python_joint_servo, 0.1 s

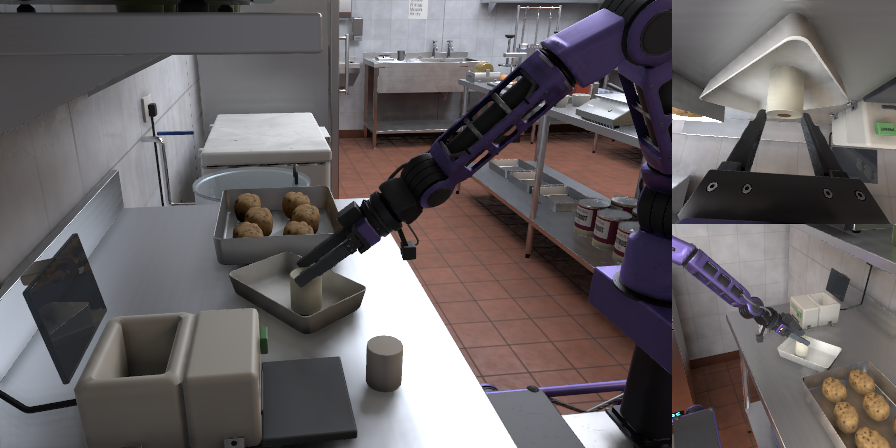R joints -28 30 -31 111 -24 -10 39, 665 0 72, 78 -9 -62, 11 99 0, 50. Torso joints 72. Camera 716 796 459, -12 -93 -36, -99 13 0
arm.servo_j([-0.490, 0.526, -0.546, 1.942, -0.411, -0.177, 0.689])
arm.gripper.move(0.050)
torso.move(0.072)

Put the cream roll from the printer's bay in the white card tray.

arm.gripper.move(0.067)
